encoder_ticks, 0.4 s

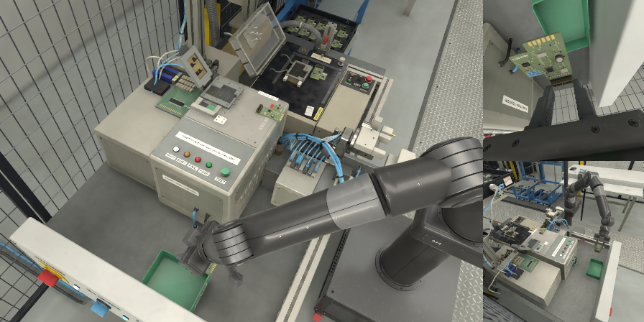R joints 37 50 -16 70 -19 39 58, 549 -639 898, -1 -54 -84, 100 0 -1, 31. Camera 803 -415 1721, -54 -23 -81, -47 88 6
2465,2615,1870,2841,1836,2493,2707,31

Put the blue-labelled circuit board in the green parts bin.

2442,2703,1858,2834,1823,2428,2772,27
